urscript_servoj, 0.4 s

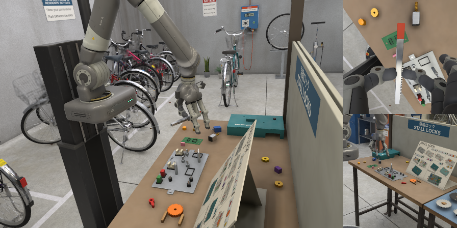R joints -13 21 8 127 -7 43 31, 421 160 148, -11 6 -99, 90 -42 -13, 8, tips 0 -18 156, 30 94 176, 0 13 160, -30 99 175. Torso joints 852. Base. Camera 874 -759 599, -47 80 -38, 88 47 -10
servoj([-0.2225, 0.3695, 0.1438, 2.2148, -0.1282, 0.7548, 0.5437])
rq_move(242)
set_thumb([0.000, -0.018, 0.156])
set_index([0.030, 0.094, 0.176])
set_middle([0.000, 0.013, 0.160])
set_ring([-0.030, 0.099, 0.175])
set_torso([0.852])
set_base([0.000, 0.000, 0.0000])

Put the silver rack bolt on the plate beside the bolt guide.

servoj([-0.0568, 0.3557, 0.1297, 2.3326, -0.1246, 0.5962, 0.2619])
rq_move(255)
set_thumb([0.000, -0.008, 0.151])
set_middle([0.000, -0.004, 0.149])
set_base([0.000, 0.000, -0.0001])
